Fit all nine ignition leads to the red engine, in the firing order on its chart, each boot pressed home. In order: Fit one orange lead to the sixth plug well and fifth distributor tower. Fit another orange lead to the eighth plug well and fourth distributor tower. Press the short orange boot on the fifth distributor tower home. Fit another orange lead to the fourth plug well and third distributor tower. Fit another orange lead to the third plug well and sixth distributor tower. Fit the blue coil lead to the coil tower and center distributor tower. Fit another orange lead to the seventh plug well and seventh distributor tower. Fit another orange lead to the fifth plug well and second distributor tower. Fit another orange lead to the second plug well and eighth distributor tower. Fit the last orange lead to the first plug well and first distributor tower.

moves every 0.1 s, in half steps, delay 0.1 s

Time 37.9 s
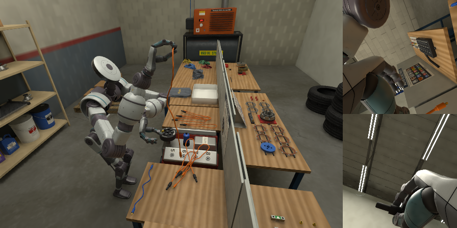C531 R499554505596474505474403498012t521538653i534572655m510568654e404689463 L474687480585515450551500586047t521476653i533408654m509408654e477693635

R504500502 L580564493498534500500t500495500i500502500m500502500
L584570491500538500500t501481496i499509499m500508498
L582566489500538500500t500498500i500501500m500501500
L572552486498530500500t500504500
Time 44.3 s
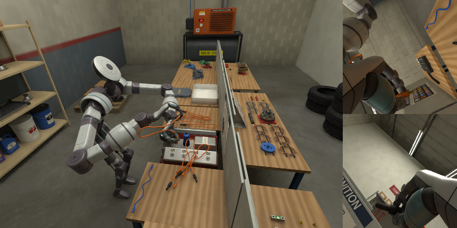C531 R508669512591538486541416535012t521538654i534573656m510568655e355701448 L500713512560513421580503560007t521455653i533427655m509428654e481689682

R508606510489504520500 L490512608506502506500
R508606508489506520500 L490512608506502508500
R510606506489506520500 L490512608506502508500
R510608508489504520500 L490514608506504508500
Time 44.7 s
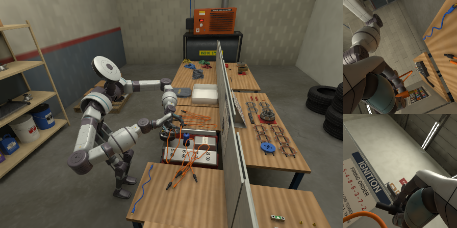C531 R509692513585549479553425540012t521538654i534573656m510568655e356704449 L497716535558519421580505560007t521455653i533427655m509428654e477683704

R510606508489504520500e516516507 L490512608506504506500
R510606510489506520500e520518507 L490512608506502506500
R510604508489506520500 L490514608506502508500
R510606508489506520500 L490512608506502508500
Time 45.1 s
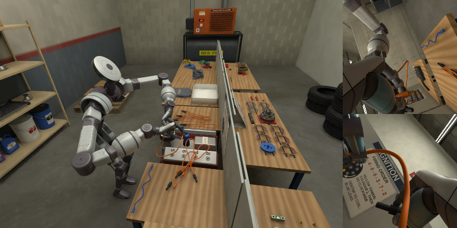C531 R511715515577558472564436543012t521538654i534573656m510568655e359708451 L495719558556525421581506559007t521455653i533427655m509428655e470675723

R510606508489504520500 L492512608506502508500
R510608508489504520500 L492514608506502508500e449448576
R510608508489506518500 L492516606504502506500e448454570
R508604508489504516500 L493522600504502506500e448464566
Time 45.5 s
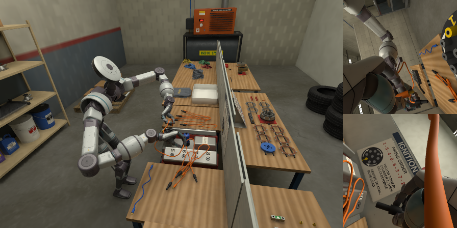C531 R512738516567565465573449545012t521538654i534573656m510568655e365716454 L492722580554530421581508558007t521455653i533427655m509428655e459666740

R506594512494502512500 L496544568504502506500
R505582518498502506500e513538518 L499562530
R505570522e513540518 L502570506
R507554522e511536518 L502560500
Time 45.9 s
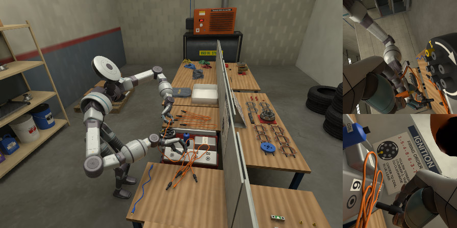C531 R513756520563567462576454545012t521538654i534573656m510568655e368724458 L491733589552532421581509558007t521455653i533427655m509428655e455669745

R503530516 L500534500
L498510502
L498500502
hold
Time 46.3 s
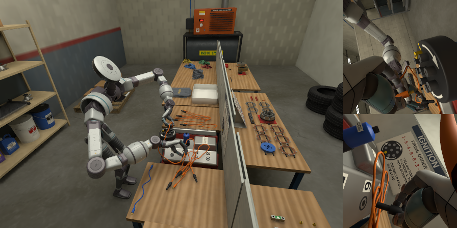C531 R514760522563567462576454545012t521538654i534573656m510568655e369727460 L491738590552532421581509558007t521455653i533427655m509428655e456672744

hold
hold
R502500498
R502500498
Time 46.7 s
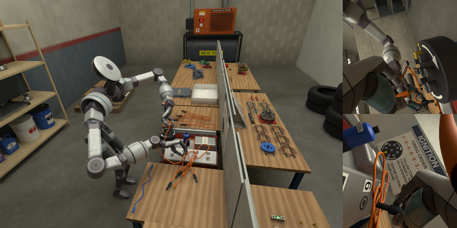C531 R514760522563567462576454545012t521538654i534573656m510568655e369727460 L492738589552532421581509558007t521455653i533427655m509428655e456672744

hold
hold
R498516510498498502500 L500506500492500498500
R495530520496496504500 L500514502484500495500
R495532522496496504500 L502522506478498493500
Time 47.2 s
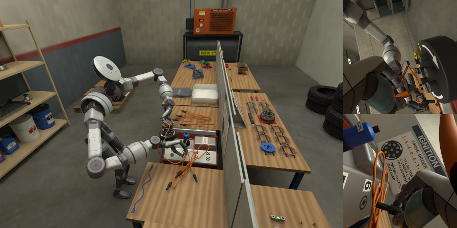C531 R514762523563568462576455546012t521538654i534573656m510568655e369728461 L491739589553529420581510557007t521455653i533427655m509428655e455678746

R499522516 L502520508474498491500
R500514508 L500520508476498491500
R502508502 L500518506480498493500
R504504498 L500516502488498496500
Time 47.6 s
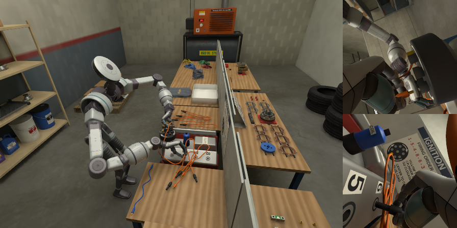C531 R513766526563568462576457548012t521538654i534573656m510568655e370730462 L492742591555514417581515556007t521455653i533427655m509428655e450694749

R506504498 L500518500494498498500
R508504498 L500514500
R508504500 L500510500
R504504502 L500510498
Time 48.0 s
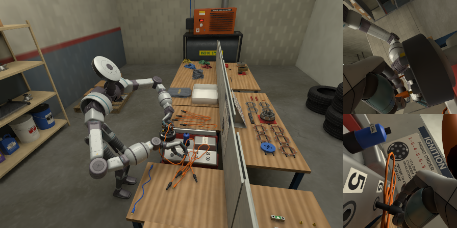C531 R515767525563568462576457548012t521538654i534572656m510568655e371731462 L492745591556510418581516557007t521455653i533427655m509428655e449698749

R500506504 L500510498
R500508506 L500508498
R500510504500500500500
R502506502 L502506500
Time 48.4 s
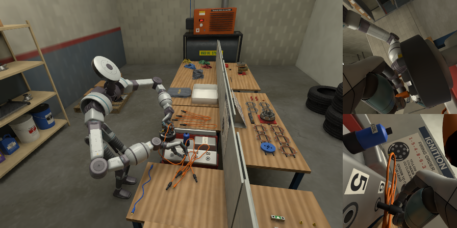C531 R515768526563568462576457548012t521538654i534572656m510568655e371732463 L491746590556509418581516557007t520455653i533428655m509427655e449699748

hold
hold
hold
L502498500
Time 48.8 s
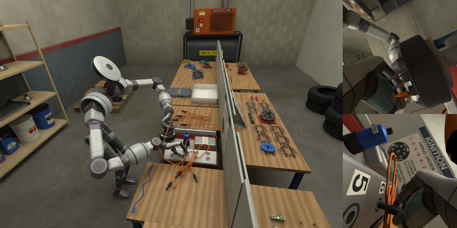C531 R515768526563568462576456548012t521538654i534572656m510568655e371732463 L491746590556509418581516557007t520455653i533428655m509427655e449699748

L502490500
L502490500
hold
hold
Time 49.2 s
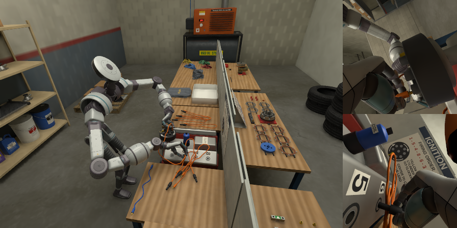C531 R515768526563568462576456548012t521538654i534572656m510568655e371732463 L492745590556510418581516557007t520455653i533428655m509427655e449698749

L500500502502500502500
L500500504504502504500
L500500504504502504500
L502500502504502504500
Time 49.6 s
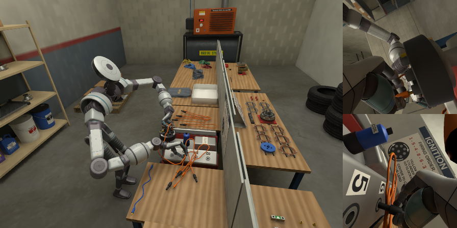C531 R515768526563568462576456548012t521538654i534572655m510568655e371732463 L491745591555512417581516556007t520455653i533428655m509427655e450696749

L502504500
L502508498502500502500
L500510498
L500508498
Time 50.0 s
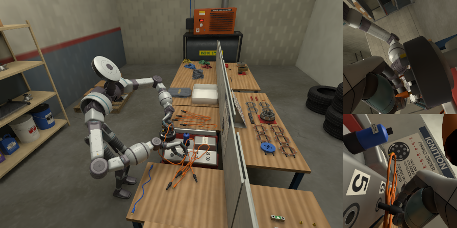C531 R515768526563568462576456548012t521538654i534572655m510568655e371732463 L492746591555515418581516557007t520455653i533428655m509427655e450695748

hold
L502504498
hold
hold
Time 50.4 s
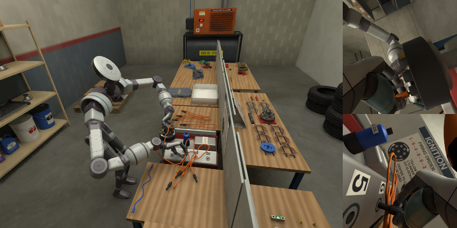C531 R515768526563568462576456548012t521538654i534572655m510568655e371732463 L492746591555515418581516557007t520455653i533428655m509427655e450695748

R498504504t504533488i497482493 L502506500498500504500t505472489
R494502508t503531490i497483494m498487494 L502508502498500508500t504474490i498514495m499513494
R492502510t503529491i497484495m498488494 L502508502498500510500t504476491i498513495m499512494e504496496
R492502512498500500500t503528492i497485495 L504508502498500510500t504477492i498512496e504496496
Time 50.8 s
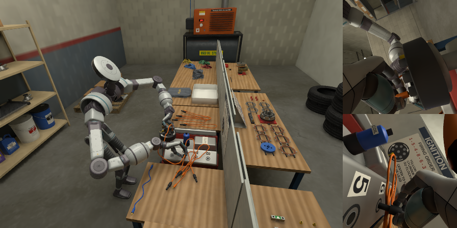C531 R514768527563568462576456548012t521538654i535573656m509568655e371732463 L492747591554516417580519556007t520455653i533428655m509427655e450696748

R492504512t503527492m499489495 L502508500500500508500t504478493m500511495
R494506512498500500500 L500508500500500504500t504479493
R496510512t503527492 L500504500i499512496
R498514512500500500500t503526492 Lt504479493
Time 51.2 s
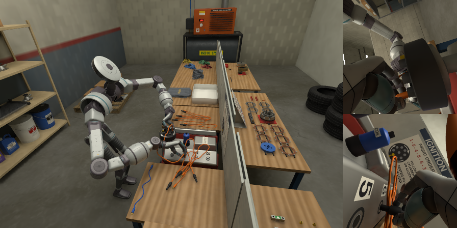C531 R513768529563567461576456548012t521538654i535573656m508568654e370733464 L492748591553517417580523556007t520455653i533428655m510427655e451695747

R498512508500500500500 Lt504480493
hold
hold
Lt504475491i497513495m498513494
Rt503525492 Lt506460481i495521491m497520489
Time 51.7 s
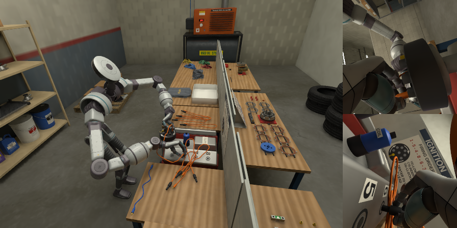C531 R513769529564566460576456548012t520538654i535572656m508568654e370735465 L492748591553517417580523556007t520455653i534428655m510427655e451695747

L502506502t508451473i494526488m497525486
L504510502t509451473
L504512502
L506516502i490524489m497526486
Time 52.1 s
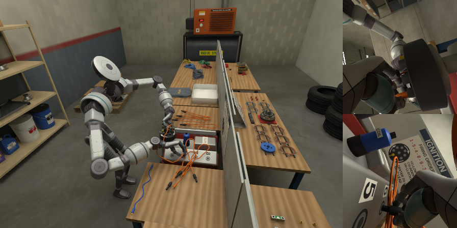C531 R512769529564566460576456548012t520538654i535573656m508567654e370735465 L491748591553517417580523556005t519454653i540430654m510426655e451696747

L508518504
L508520506
L510522506
L510524506
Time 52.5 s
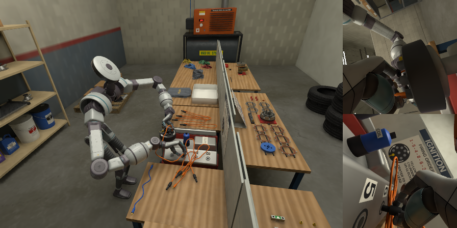C531 R512769530564566460576456548012t520538654i535573656m508567654e370735465 L491749591553516417580524555003t517452652i541431654m511425656e451696747

L510526506
L512528506
hold
hold
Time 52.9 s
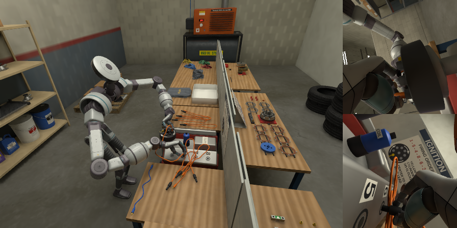C531 R512769530564566460576456548012t520538654i535573656m508567654e370735465 L491749591553516416580524555003t516451651i541431654m510425656e451697747

hold
L514528508500498506500
L516528511496498508500
R504510504 L514530512494498500500
L508530514492498490500i487523490m496530484
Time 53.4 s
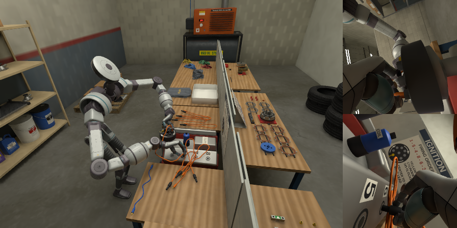C531 R512769530564566460576456548012t520538654i535573656m508567654e370735465 L491749591552514416579529554003t515450651i542431654m511423656e450700747

L504530510501496484500
L502526504513496482500
L500522498522498487500t514456476i491527488m498531484
L502520494526500495500
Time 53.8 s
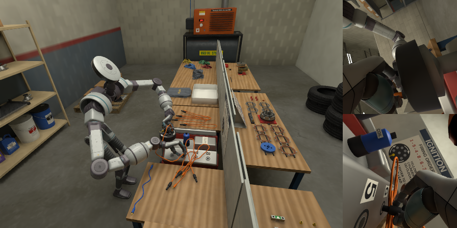C531 R513769530564566460576456548012t520538654i535572656m508567654e371735465 L491750591554510417581521555004t514450651i536428655m508423657e450699747

L508518494522498507500
L514518494515498517500
L518520499505498520500
L520522503495500518500e508504490
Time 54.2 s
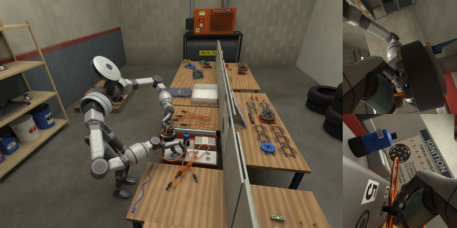C531 R512769530564566460576456548012t520538654i535572656m508567654e371735465 L491750591553523418580521557003t513451651i537429655m507424656e453693746

Re504492496 L516524509490498506500e496526498
L512524510488496494500e488538504
L508524506494496490500
L508522502502498488500
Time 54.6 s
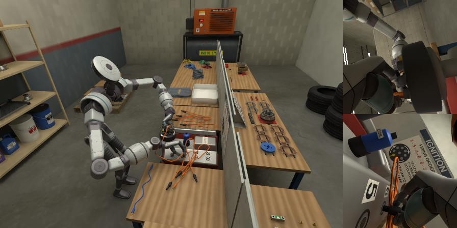C531 R512769530564566460576456548012t520538654i535573656m508567654e371735464 L492750591552517416579528555003t513449651i537428655m507423657e451697747

L508518502
L508518502
L508518502504498498500
hold
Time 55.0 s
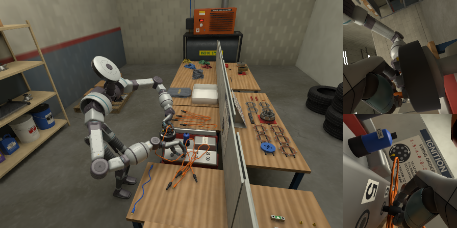C531 R512769530563566460576456548012t520538654i535572656m508567654e371734464 L492750591553516417580525555003t513449651i537428656m507423657e451697747

hold
R502508504t504529490i496483494m500488495
R502514506t505541483i495478491m499483491
R504516506t506544481i494476490m499481490
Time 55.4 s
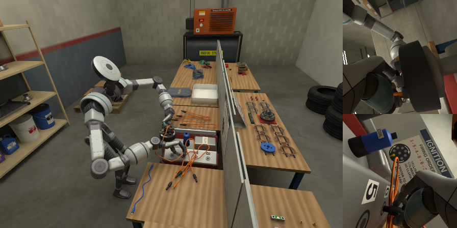C531 R513769530564566460576456548012t520538654i535572656m509567654e371735465 L492750591553517417579525555003t513449651i537428656m507423657e451697747

R504518508t506544481m498481490
R504520508
R504522508
R506528510
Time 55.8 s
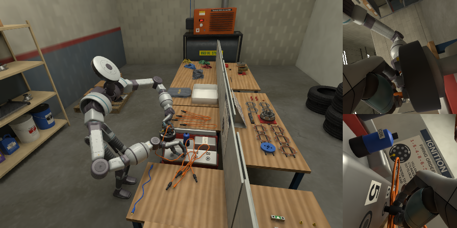C531 R513770531564566460576456548010t520539654i534573656m509567655e371736465 L491750591553517417579524556003t513449651i537428656m507423657e451697747

R506532512
R506536514
R505540516
hold
